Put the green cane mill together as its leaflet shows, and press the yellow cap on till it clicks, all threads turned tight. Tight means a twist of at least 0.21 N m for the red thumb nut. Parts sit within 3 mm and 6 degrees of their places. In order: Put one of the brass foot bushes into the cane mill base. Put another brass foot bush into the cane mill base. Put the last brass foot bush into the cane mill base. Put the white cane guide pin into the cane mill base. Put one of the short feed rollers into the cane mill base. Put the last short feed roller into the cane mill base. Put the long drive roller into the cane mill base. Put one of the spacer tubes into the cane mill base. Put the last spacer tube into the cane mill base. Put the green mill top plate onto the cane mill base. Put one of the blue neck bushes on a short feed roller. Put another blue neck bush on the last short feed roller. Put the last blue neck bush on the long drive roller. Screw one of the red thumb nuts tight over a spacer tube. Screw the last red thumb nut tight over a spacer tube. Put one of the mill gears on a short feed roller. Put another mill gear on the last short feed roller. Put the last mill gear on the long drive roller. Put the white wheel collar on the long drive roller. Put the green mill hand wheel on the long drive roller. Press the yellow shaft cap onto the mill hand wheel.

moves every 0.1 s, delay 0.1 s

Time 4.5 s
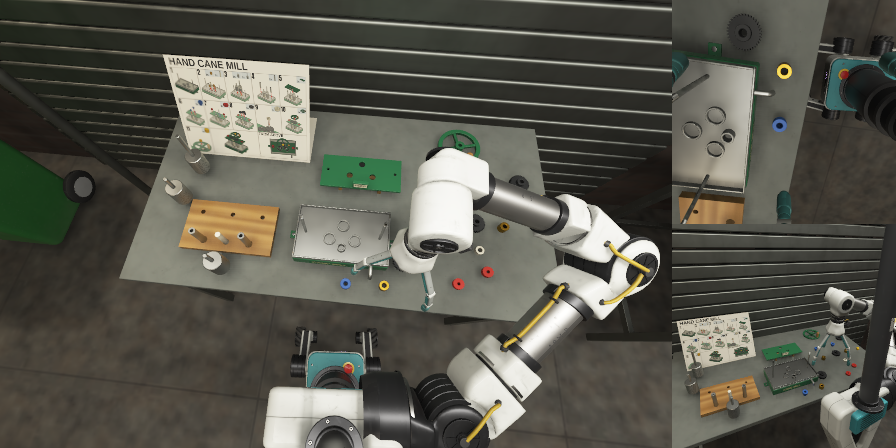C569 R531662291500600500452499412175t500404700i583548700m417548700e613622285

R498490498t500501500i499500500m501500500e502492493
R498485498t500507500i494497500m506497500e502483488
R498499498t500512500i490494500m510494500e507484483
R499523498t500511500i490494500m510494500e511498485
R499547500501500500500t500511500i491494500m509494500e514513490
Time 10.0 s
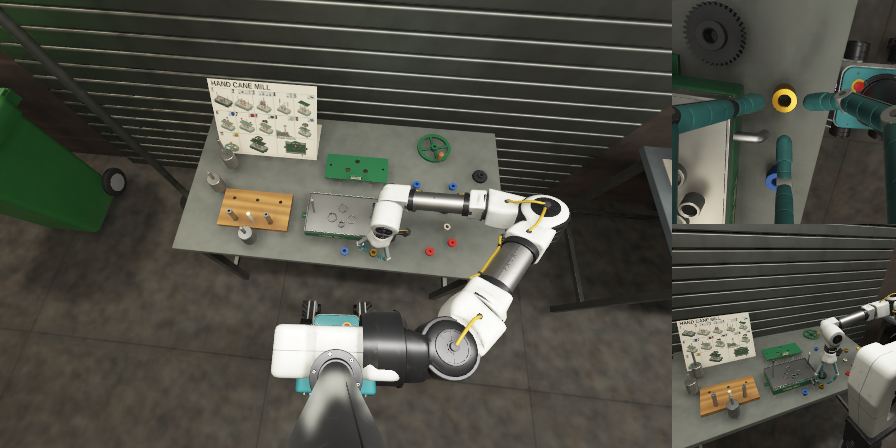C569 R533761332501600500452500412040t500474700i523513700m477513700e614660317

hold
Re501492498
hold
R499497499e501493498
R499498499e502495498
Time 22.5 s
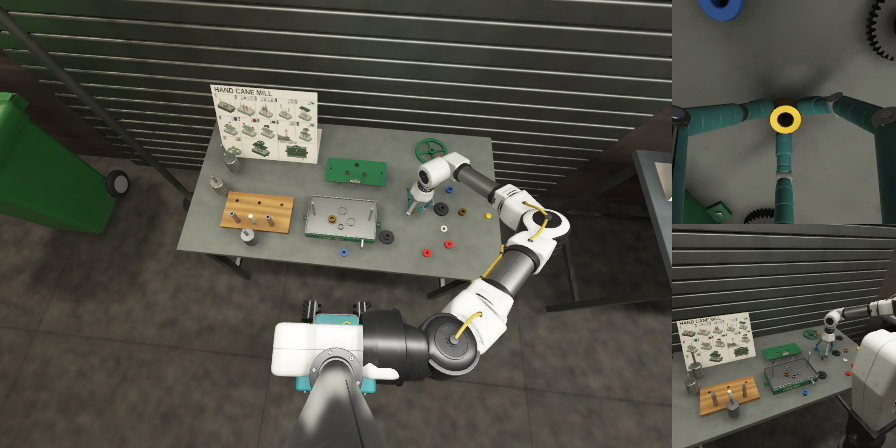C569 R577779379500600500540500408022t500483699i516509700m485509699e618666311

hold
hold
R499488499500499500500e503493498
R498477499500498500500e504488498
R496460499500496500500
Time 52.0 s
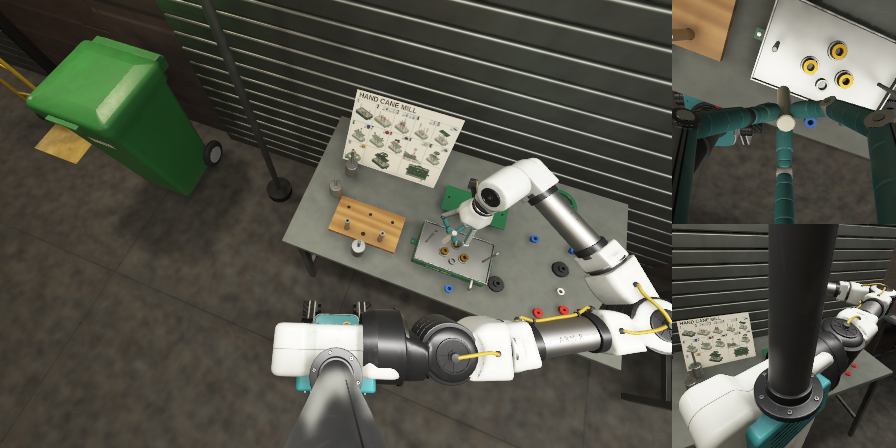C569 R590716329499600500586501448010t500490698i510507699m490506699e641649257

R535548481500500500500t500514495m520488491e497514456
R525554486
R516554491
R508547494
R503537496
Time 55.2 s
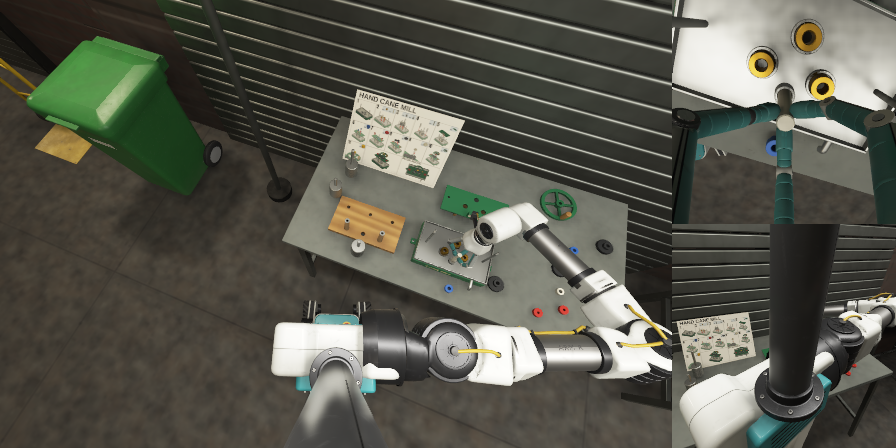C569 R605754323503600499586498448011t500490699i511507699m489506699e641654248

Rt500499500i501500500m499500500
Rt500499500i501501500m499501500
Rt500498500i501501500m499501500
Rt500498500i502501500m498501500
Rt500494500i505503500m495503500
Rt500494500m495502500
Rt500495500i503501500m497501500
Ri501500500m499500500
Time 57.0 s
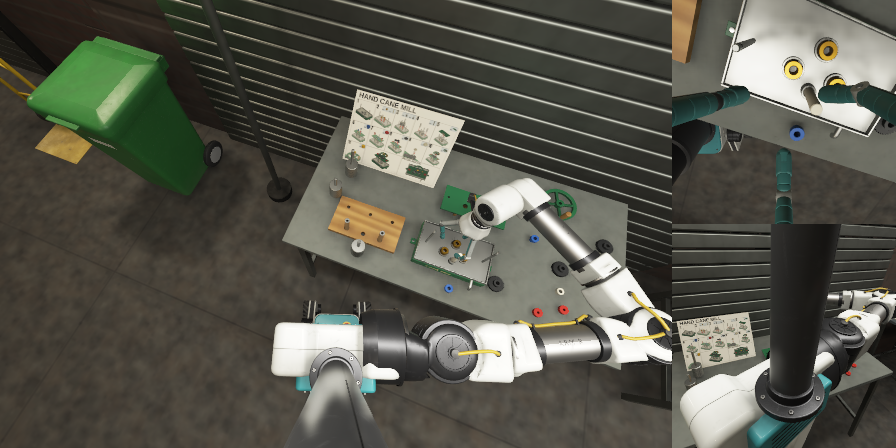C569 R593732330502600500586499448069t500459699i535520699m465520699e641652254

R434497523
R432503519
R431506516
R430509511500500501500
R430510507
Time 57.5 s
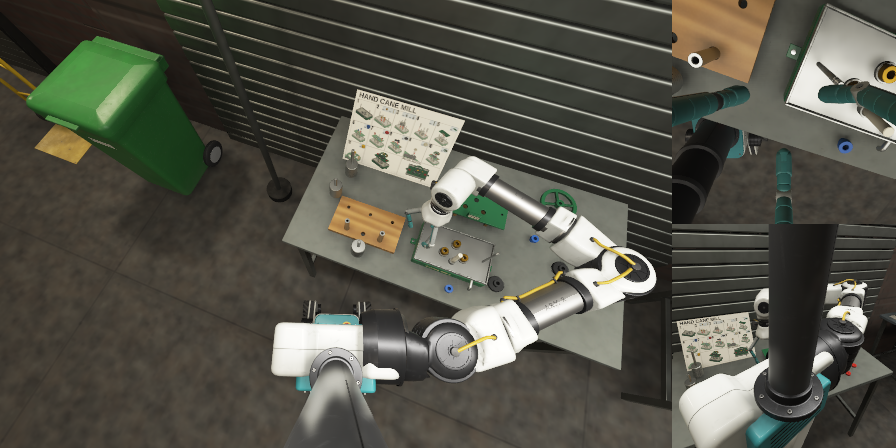C569 R567732339502600499586498448069t500459699i535520699m465520699e636649283

R430511502
R430511499501500501500
R430512495
R431512492
R435515489
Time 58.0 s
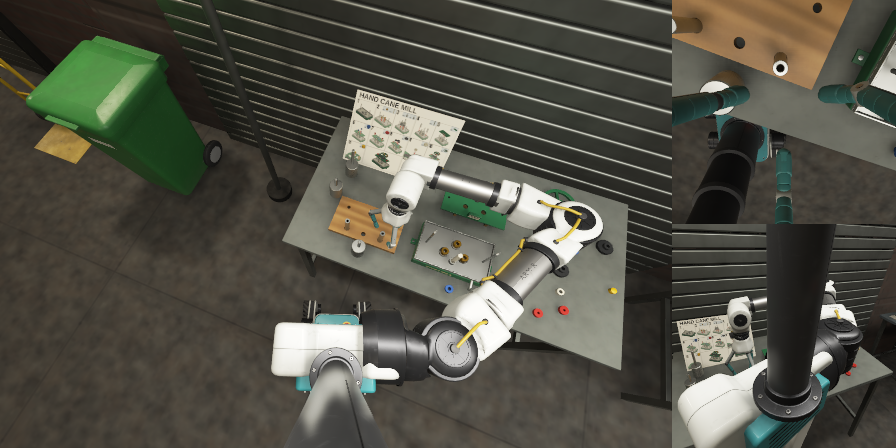C569 R539737340501600500586499448069t500459699i535520699m465520699e622651309

R441517488500500501500
R455520489
R470521492e474485522
R484515495e484480513
R493507498501500501500
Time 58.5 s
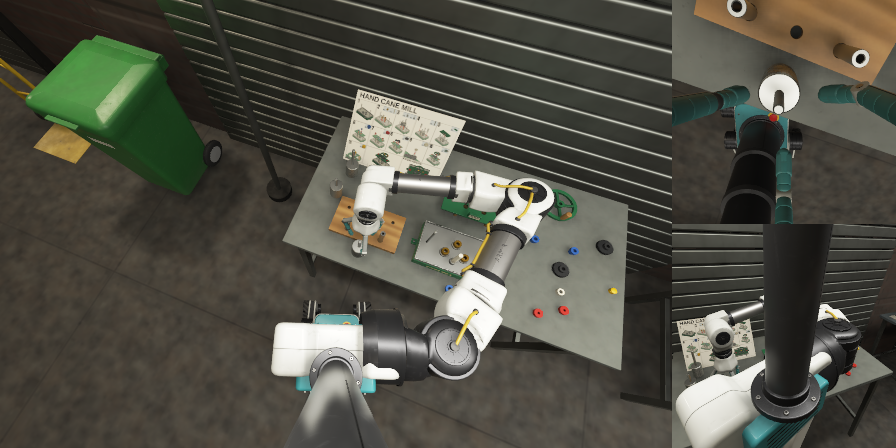C569 R520745336501600499586499449069t500459699i535520699m465520699e606655326

hold
hold
hold
hold
R499507499
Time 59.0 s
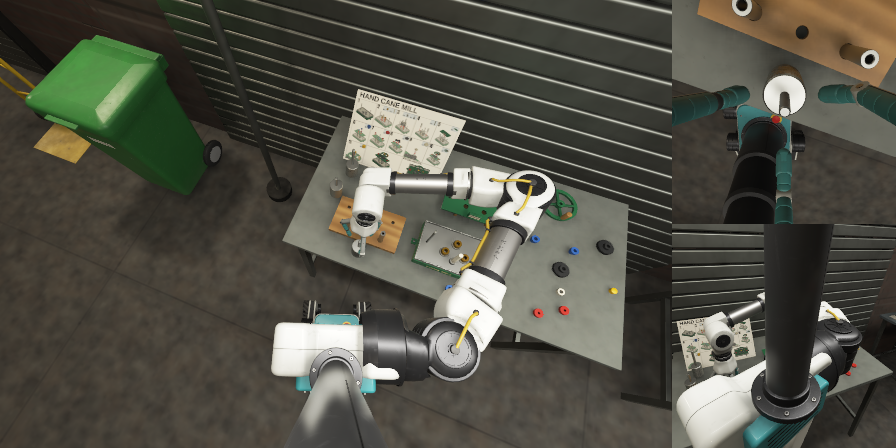C569 R519746336500600500586500448069t500459699i535520699m465520699e603650328

R499517499
R499529498
R499535498
R499537498
R499535498
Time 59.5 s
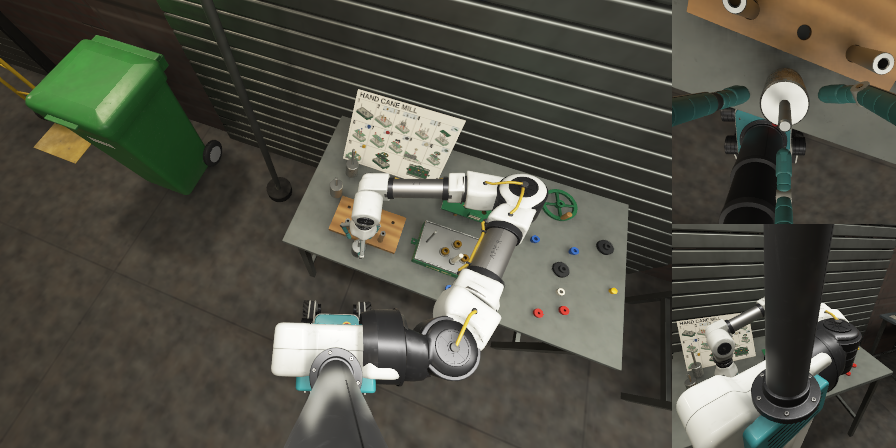C569 R519755336500600500586500448069t500459699i535520699m465520699e603654328

R499528499
R498521499e499509500
R499512499
hold
hold
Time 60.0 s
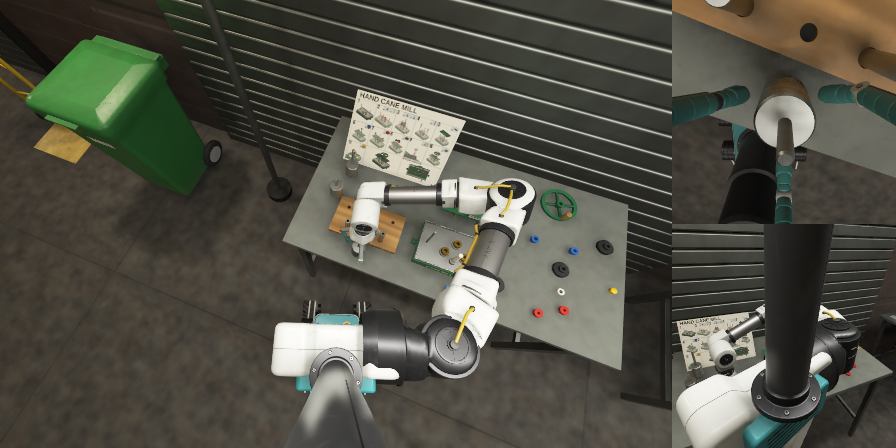C569 R519765336500600500586500448069t500459699i535520699m465520699e601661329

Rt500502500i498499500m502499500
Rt500505500i496498500m504498500
hold
Rt500504500i496497500m504498500
Rt500504500i496497500m504498500
Rt500504500i496497500m504498500
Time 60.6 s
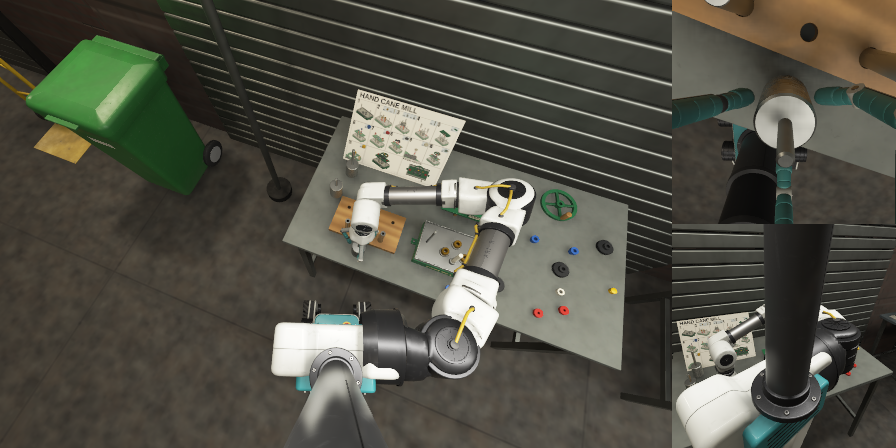C569 R519766336500600500586500448060t500464699i532518699m468518699e601661329

Rt500504500i496498500m504498500
Rt500504500i496498500m504497500
Rt500504500i495498500m500499500
Rt500499500i500501500
Rt500515496i479488494m521488494
Rt500532489i460477483m542476483
Rt500545482i445468470m555468471
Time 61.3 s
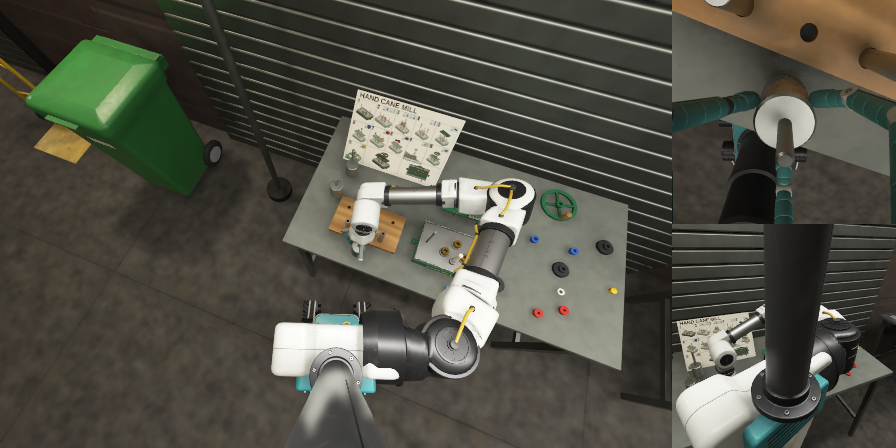C569 R519766336500600500586500448049t500470699i527515700m472516699e601661329

hold
Rt500542484m554467471
Rt500541484
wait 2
R499489499
R499478499500501500500
R501460500500502500500
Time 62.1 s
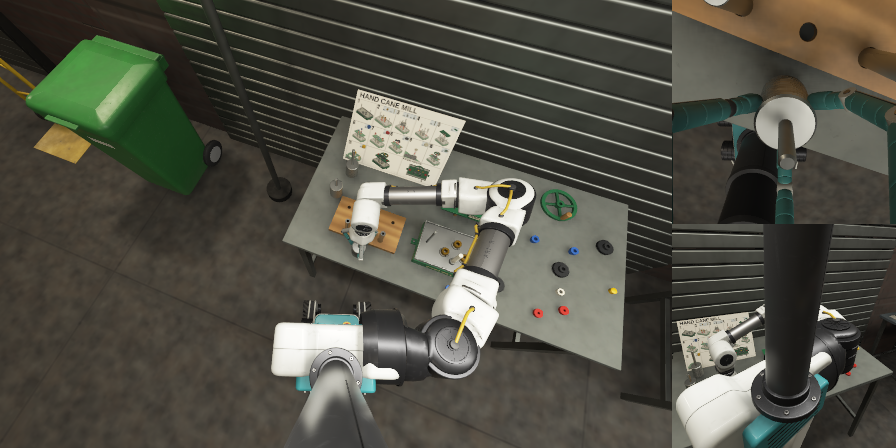C569 R519765335500600500586500448046t500473698i525515699m473516699e601661329

R504445501500503500500
R510432503500504500500
R516428504500505500500
R525430507500505500500
R533435508500506500500e536466466
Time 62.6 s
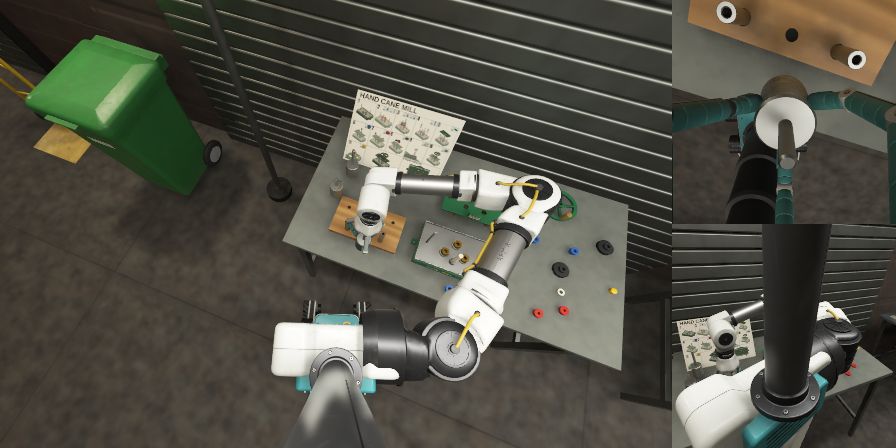C569 R523743337500600500583500444045t500473698i525515699m473516699e607651325

R542442510500505500500
R549449510500506499500
R555457509500505499500
R559464508500505499500
R562470505500505500500
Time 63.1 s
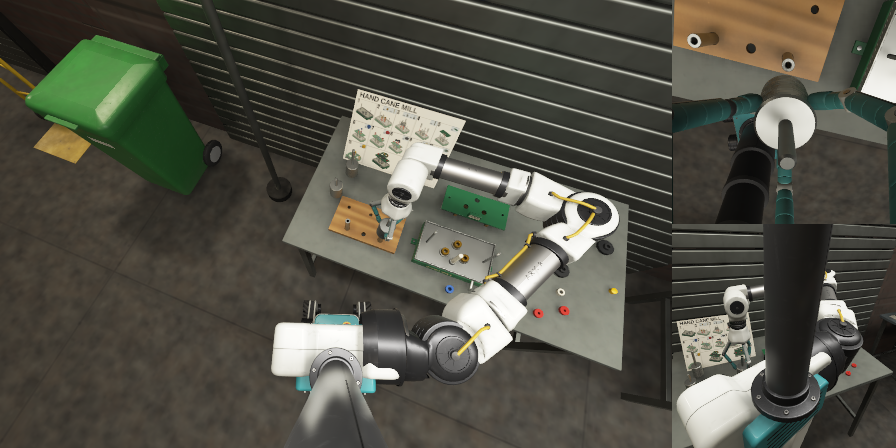C569 R542723341500600500578500438045t500473698i525515699m473516699e621640309

R564474502500506500500i446469471m554466470e535503441
R566479497500506499500e532504439
R567482493500506499500e528507438
R566488488500505499500e525511436
R566494485500505499500
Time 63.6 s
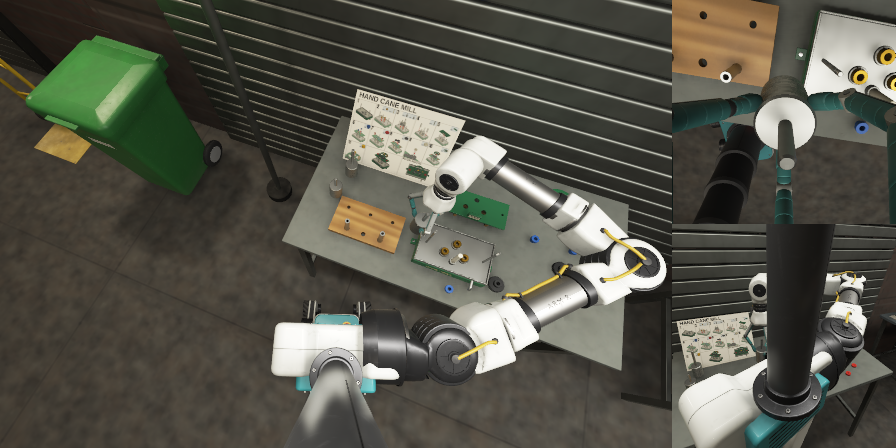C569 R568715341499600500573501432045t500473698i524515699m473516699e634642285

R563505481500505499500
R559516480500505499500
R550530481499505499500
R540542483499505499500
R527551488500505499500
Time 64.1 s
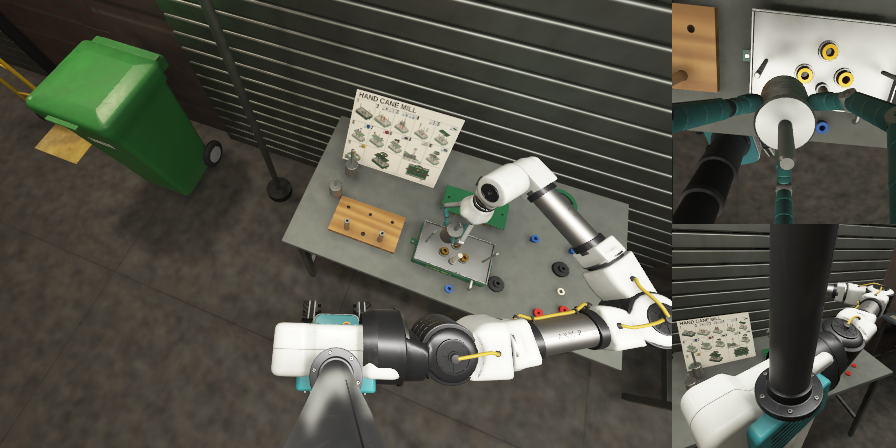C569 R593722334499600500568500427045t500473698i524516699m473516699e640649261

R516553492500505499500
R507545494500504500500
R503534496500503500500t500540485i448468471m556467470
R500519498
hold
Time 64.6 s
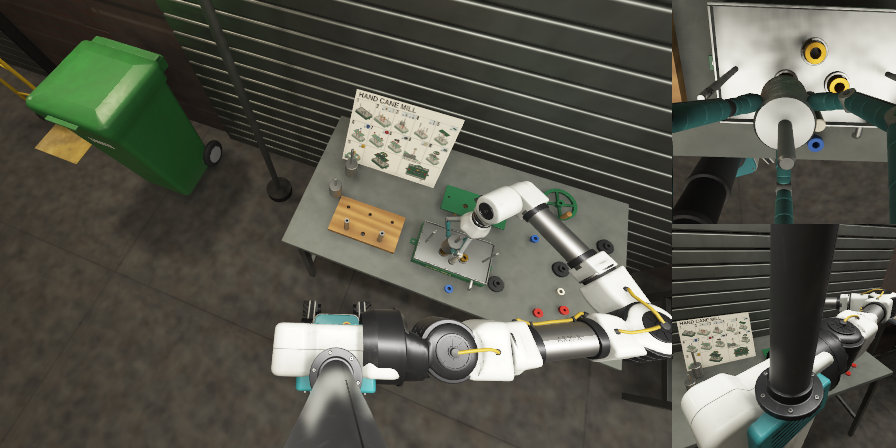C569 R599743331500600499564500423045t500472698i524515699m473516699e640652255

hold
R498495498
hold
hold
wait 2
R498494499
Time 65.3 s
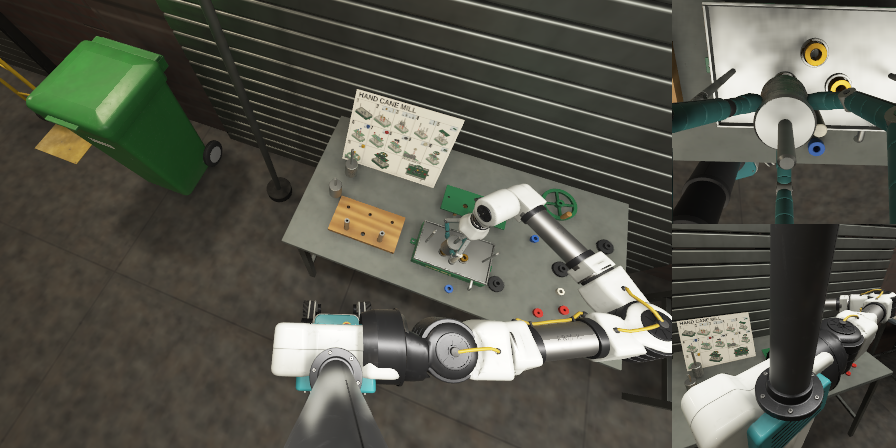C569 R599745332500600500563500423045t500472698i525515699m473516699e641652256

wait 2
R498498499500501499500
R498503499
R498507499500501498500
R498509500
R498509500
R498509500
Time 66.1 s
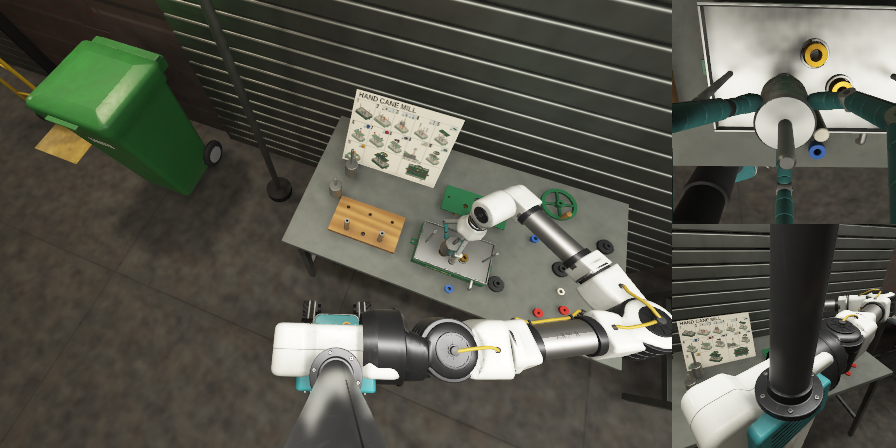C569 R599748332501600499563499422045t500472698i525515699m473516699e640653257

R498507499i447469470m555467469
R498505499
R498501499
hold
hold
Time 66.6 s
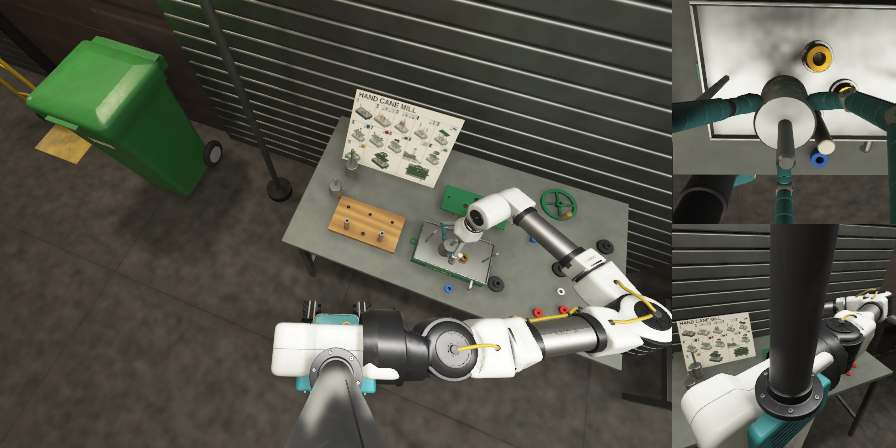C569 R599753332501600499563499422045t500472698i525515699m473516699e640653259

hold
R498498498t500531490i458476481m543474480
Rt500511498i485491496m516490496
Rt500499500i501500500m499500500
Rt500499500i501500500m499501500
Rt500499500i501501500m498501500
R499499499t500498500i501501500
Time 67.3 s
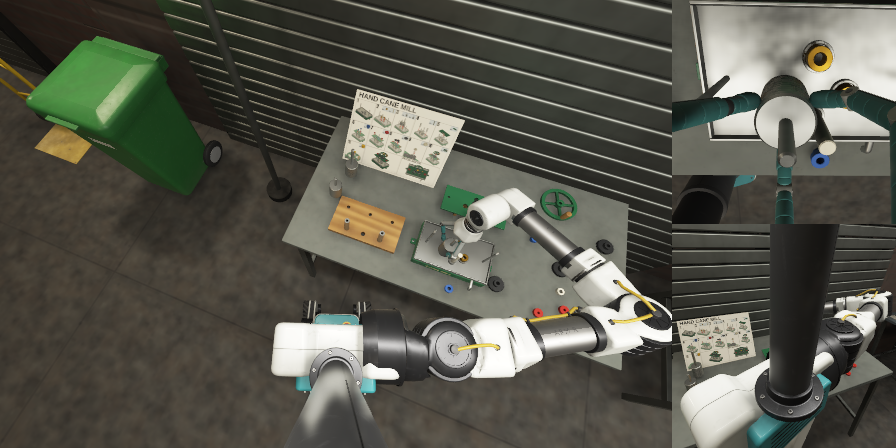C569 R599753332501600500563499422051t500470698i528517700m471517700e641653259

Rt500494500i505503500m496502500
Rt500491501i506503500m496502500
Rt500494501
hold
R499497499t500498500i502501500m497501500
R498489499t500497500i502501500
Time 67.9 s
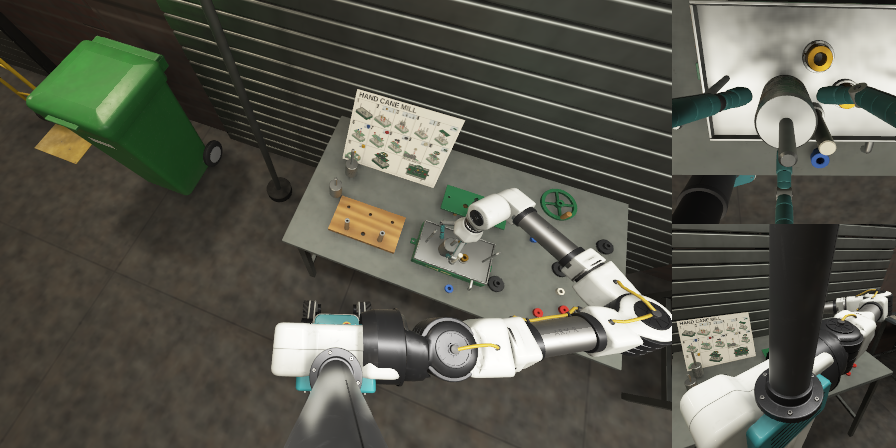C569 R599753332501600500563499422064t500462699i534520700m467519700e641653260

R498478499
R495463501m499501500
R491451504
R482445510
R473444516e497489522
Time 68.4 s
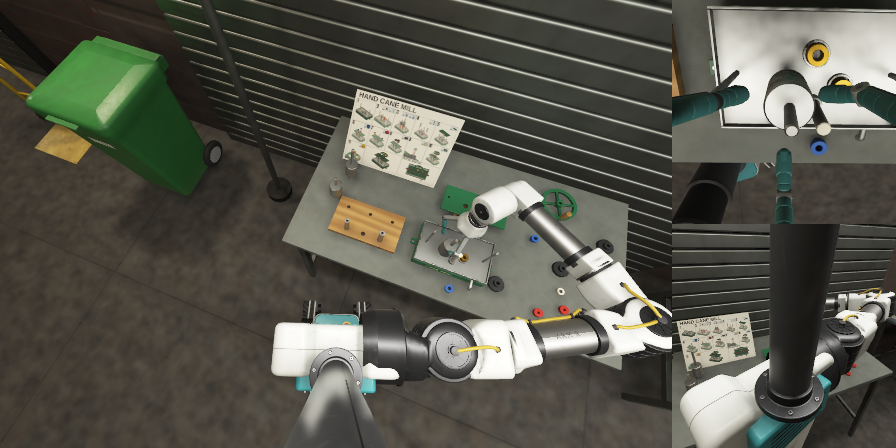C569 R598741333501600500563499422069t500459699i535521700m465521699e641652258

R462451523500500500500
R453461528
R447473532e485482558
R443483535e481481562
R441491536
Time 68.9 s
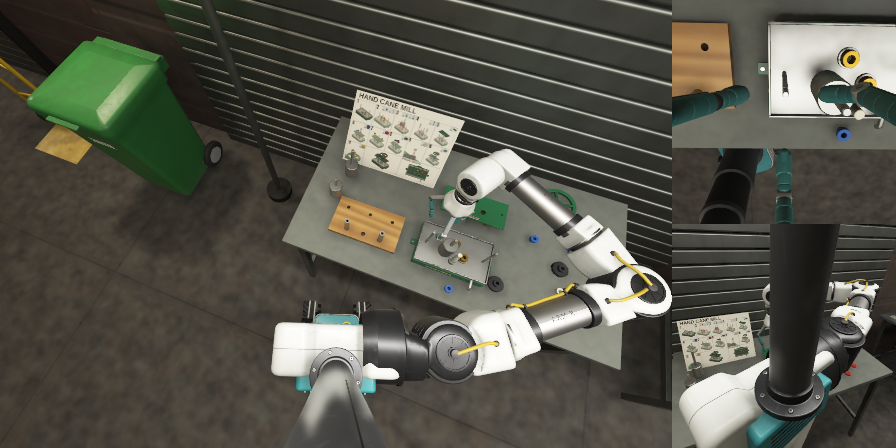C569 R581725344501600500563499422069t500459699i535521700m465521699e638648274

R440497536
R440503536
R441506536
R441510536
R441512535501500501500e459499552
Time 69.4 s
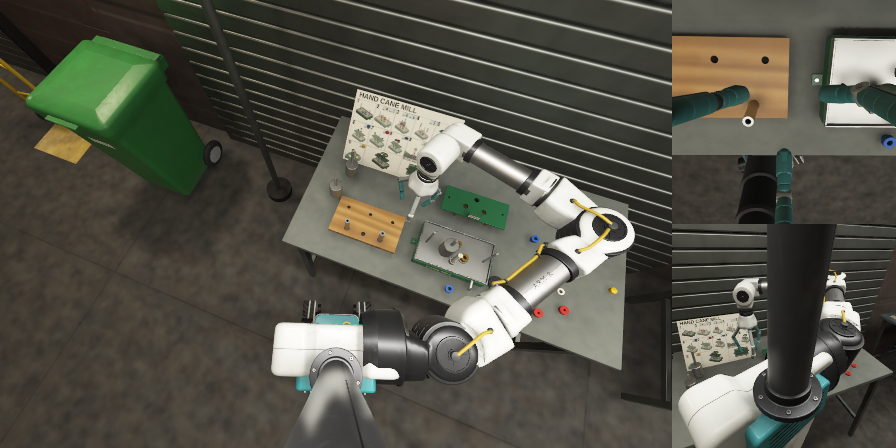C569 R558725359502600499562498422069t500459699i536521700m465521699e626642302

R441514535
R441514535
R442515535
R442515535
R442515536
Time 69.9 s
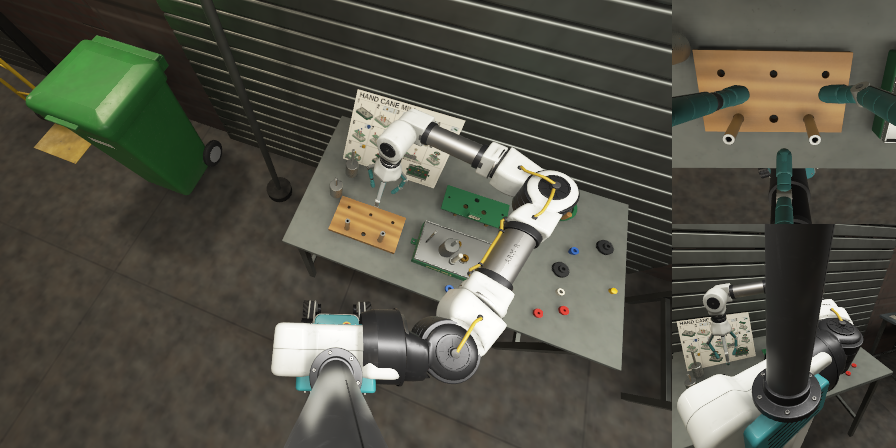C569 R535731374501600499563499422069t500459699i536521700m465521699e608642323

R442515535
R441514535
R442515535
R445516533502500501500
R450519530
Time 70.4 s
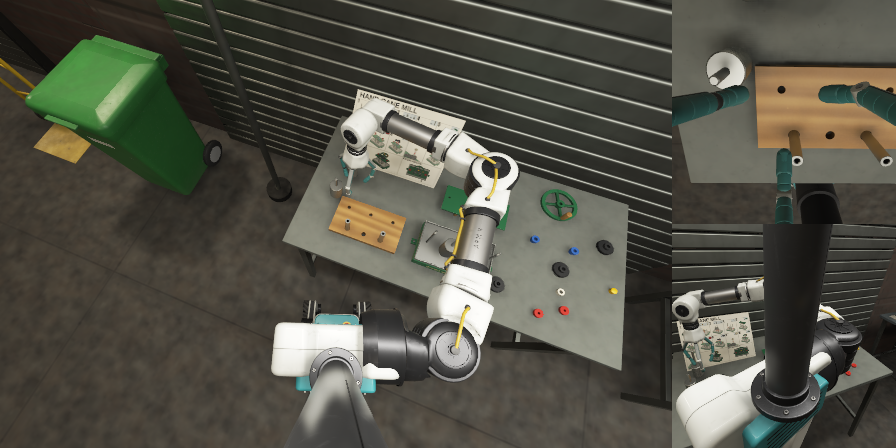C569 R512737390501600499563499422069t500459699i536521700m465521699e585648338

R462521522
R474521515
R486515507
hold
hold
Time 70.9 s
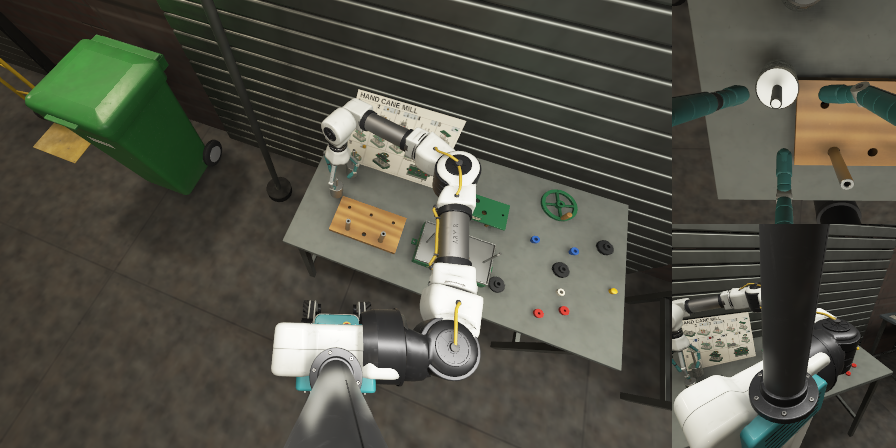C569 R500746398500600500563500422069t500459699i536521700m465521699e569654343

hold
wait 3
R500500499
hold
hold
R498507501
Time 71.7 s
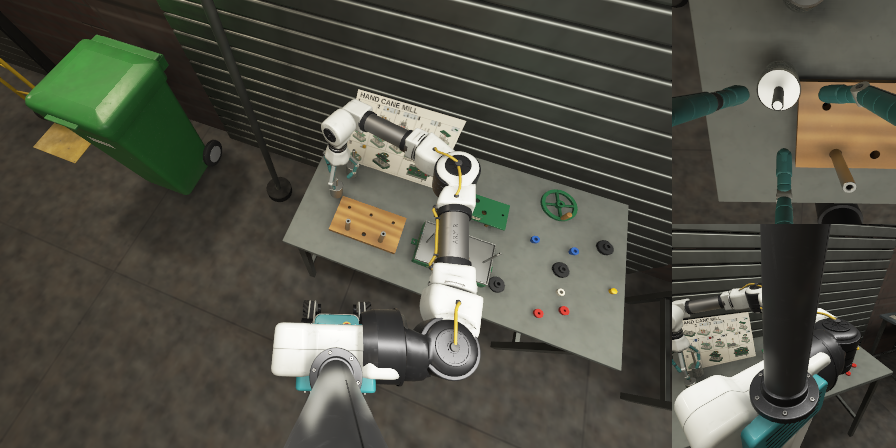C569 R500746398500600501563500422069t500459699i536521700m465521699e569654343

R497516503
R496528504499500500500
R496535505
R497537503
R497535501
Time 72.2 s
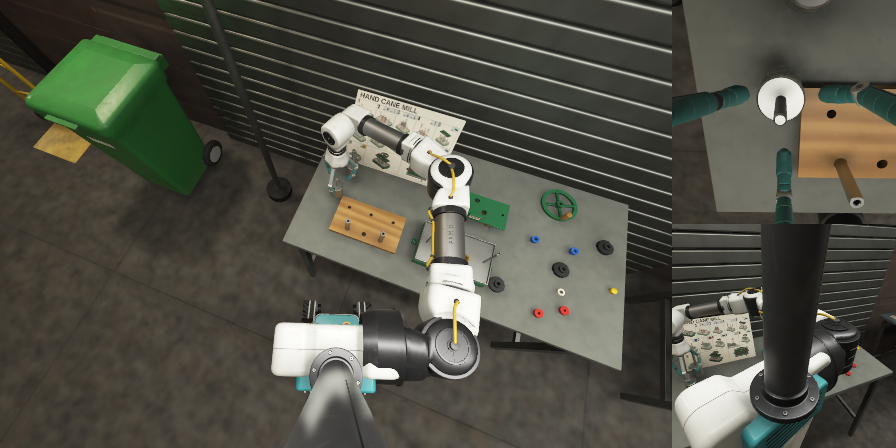C569 R500754399500600500563500422069t500459699i536521700m465521699e566659344

R499528500
R499521499
R499512499
hold
hold
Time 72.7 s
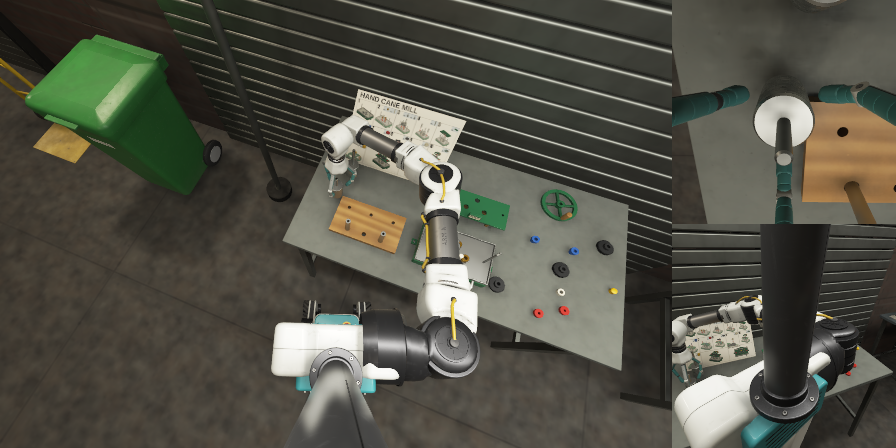C569 R499765400500600499563500422069t500459699i536521700m465521699e563666344

Rt500502500i497498500m502498500
Rt500505500i496497500m504497500
Ri496497500
Rt500505500i495497500m505498500
Rt500505500i495497500m505498500
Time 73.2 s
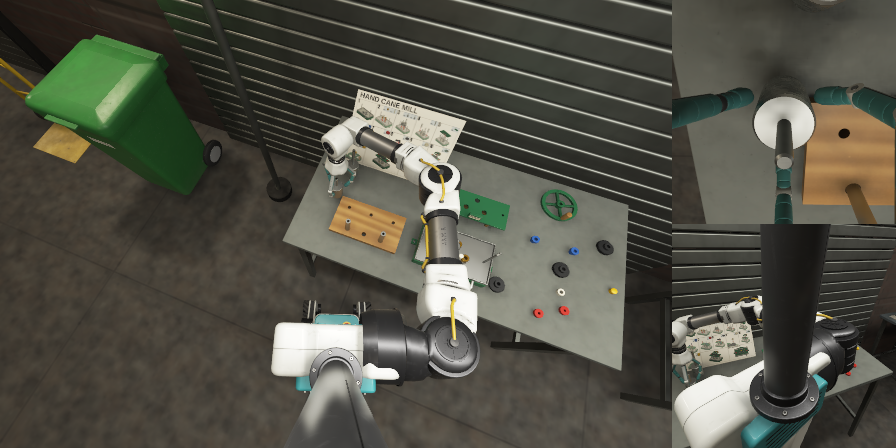C569 R499766400500600500563500422060t500463699i532518700m468518700e563666343

Ri495497500m505498500
Rt500505500i495497500m504497500
Rt500505500i495497500m500499500
Ri499500499
Rt500515496i479488493m521488494
Rt500531489i459476482m542476482
Rt500544482i444467470m557468470
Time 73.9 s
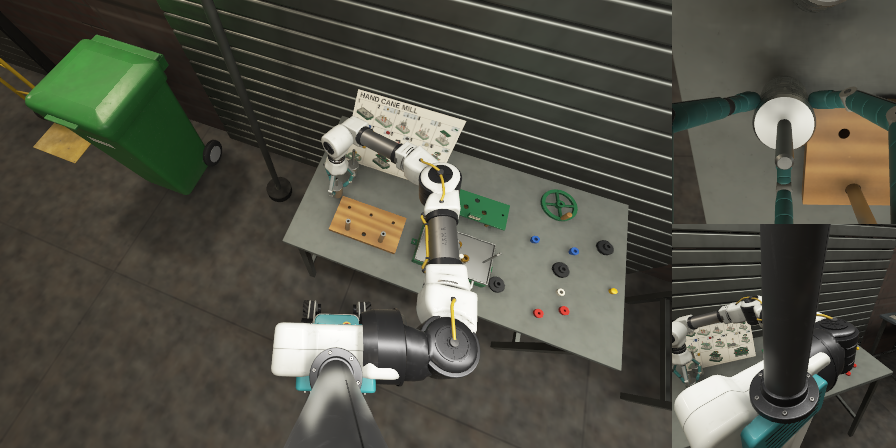C569 R499766400500600500563500422048t500471699i526515699m473516699e563666343

Rm555468470
Ri445467470
Rt500541484
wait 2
R499488499e502491500
R500476499
R501457498
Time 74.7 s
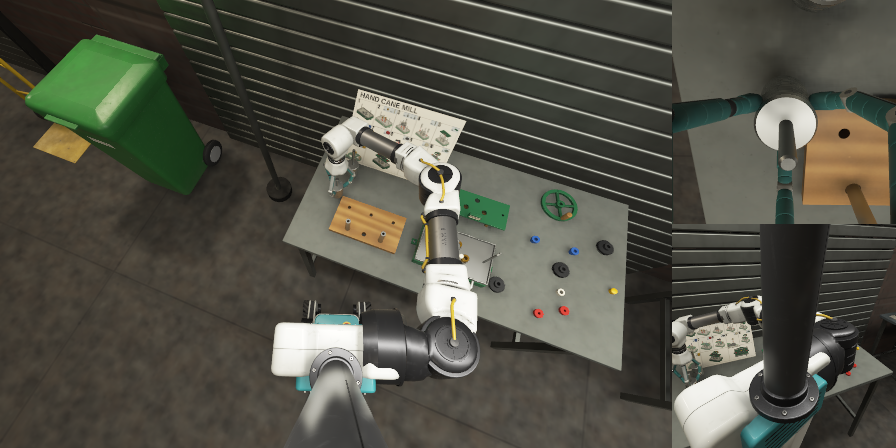C569 R499766400500600500563500422046t500473698i525516699m474516699e563666343

R502441497
R505426494
R509422492500501500500
R514422489i446466469m555469470
R519425486
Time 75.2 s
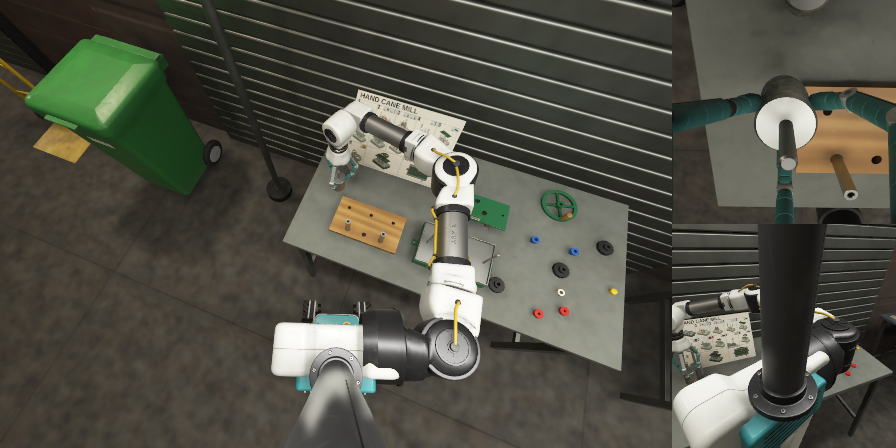C569 R501745398500600500562500422046t500473698i525516699m474516699e569653343

R525429482
R530432479
R536438475499501499500
R541443472
R546450469
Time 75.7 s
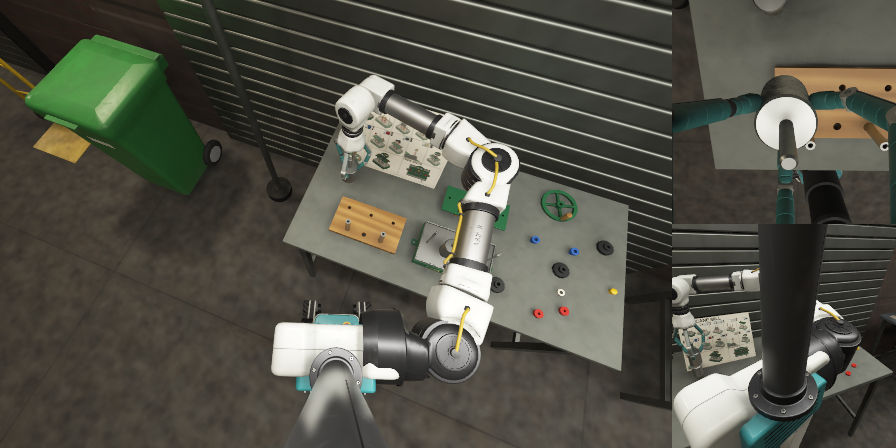C569 R512718391500600500562501421046t500473698i526516699m474516699e583639337

R550456466499501500500e550481469
R553462464e552486465
R556467463e552489461
R557473462e551493458
R558479461500501499500e550498455
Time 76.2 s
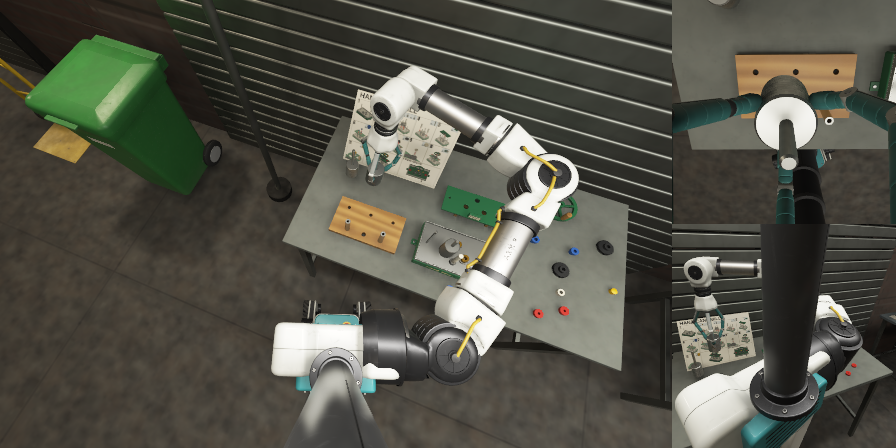C569 R532702378500600500561500421046t500473698i526516699m475517699e603632324

R558483461e549503452
R559487460e547507449
R559489460e545509445
R560493460499501500500e541511443
R559496460e539516440
